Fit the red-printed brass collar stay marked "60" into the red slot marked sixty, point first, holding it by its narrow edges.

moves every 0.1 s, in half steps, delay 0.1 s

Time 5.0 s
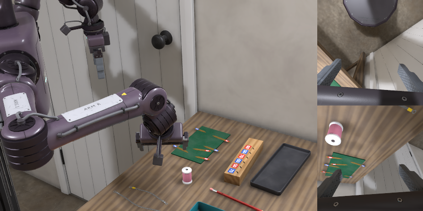C528 R499679521498579561400501497110e432621443 L448646586500600501477499597110e404554649

R508496552495460475500e547490523
R506498543494462477500e543488525
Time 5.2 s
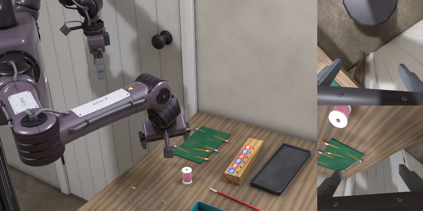C528 R499679526497580560402508484110e438620445 L448646586500600501477499597110e404554649

R507496536493466478500e540484520
R507496529494470481500e534480518
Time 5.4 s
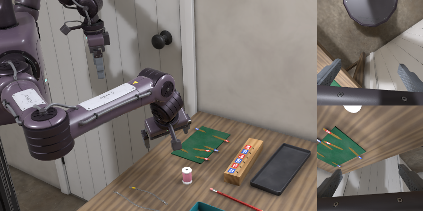C528 R500679531495582558406516469110e442619448 L448646586500600501477499597110e404554649

R504494522493472483500e530482521
R503494517493476485500e525484517
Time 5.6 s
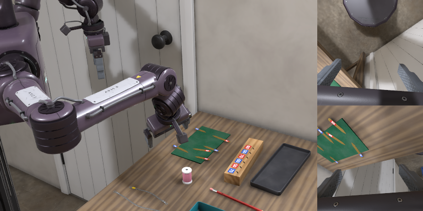C528 R502679535494584554414523455110e446617450 L448646586500600501477499597110e404554649

R504496512494482488500e520482516
R503496509495486489500e514482512
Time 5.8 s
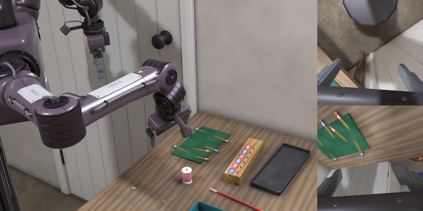C528 R502678536494585552418526449110e448615452 L448646586500600501477499597110e404554649

R503496507496490492500
R501498506498494496500
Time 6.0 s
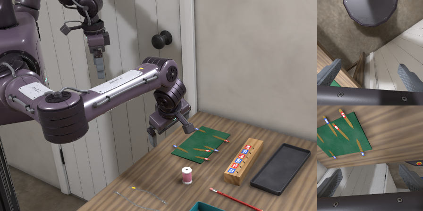C528 R503678537495587550423528443110e450613453 L448646586500600501477499597110e404554649

R499498502
hold
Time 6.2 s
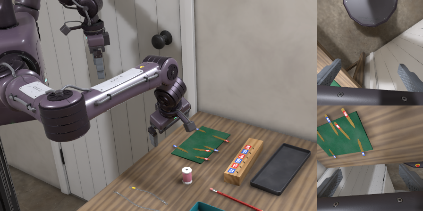C528 R503678537495587549424528441110e451612453 L448646586500600501477499597110e404554649

hold
hold
